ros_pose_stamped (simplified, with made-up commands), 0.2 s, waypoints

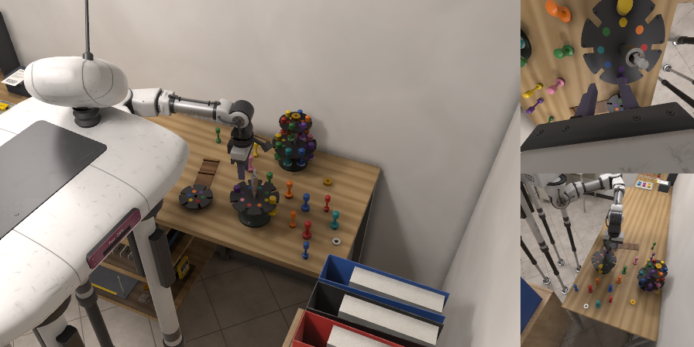R 633 -86 153, 0 -1 -100, -96 -27 0, 38. Base. Camera -402 -706 1256, 65 35 -68, 48 -88 0
pose: {position: {x: 0.6327, y: -0.0860, z: 0.1527}, orientation: {x: 0.796, y: -0.606, z: 0.003, w: 0.003}}
gripper: {position: 0.0376}
base: {forward: 0.0000, left: 0.0000, turn_left: 0.000}

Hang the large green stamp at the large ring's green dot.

pose: {position: {x: 0.6873, y: -0.1025, z: 0.1407}, orientation: {x: 0.874, y: -0.485, z: -0.020, w: -0.009}}
base: {forward: -0.0001, left: 0.0002, turn_left: 0.000}
